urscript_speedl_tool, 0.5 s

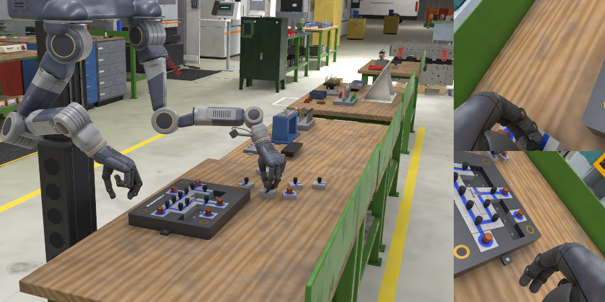R -270 507 1361, 0 100 0, 99 0 15, 29, tips 15 25 124, 24 69 126, 6 69 125, -10 40 66, -21 39 59. L 150 599 1715, 0 100 0, -55 0 83, 5, tips 15 -37 124, 24 -57 125, 7 -57 126, -10 -42 57, -22 -41 52. Base. Camera 640, 1 27 96, 100 -2 0

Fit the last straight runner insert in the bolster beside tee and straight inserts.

speedl(in_tool([0.000, 0.000, 0.000, 0.00, 0.00, 0.00]), a=5) # right
rq_move(176) # right
set_thumb([0.000, 0.000, 0.000]) # right
set_index([0.000, 0.000, 0.000]) # right
set_middle([0.000, 0.000, 0.000]) # right
set_ring([0.000, 0.000, 0.000]) # right
set_little([0.000, 0.000, 0.000]) # right
speedl(in_tool([0.105, -0.017, -0.123, 0.05, -0.02, -0.02]), a=5) # left
rq_move(255) # left
set_thumb([0.000, 0.000, 0.000]) # left
set_index([0.000, 0.000, 0.000]) # left
set_middle([0.000, 0.000, 0.000]) # left
set_ring([-0.002, -0.001, -0.001]) # left
set_little([0.000, 0.000, 0.000]) # left
set_base([0.000, 0.000, 0.000])
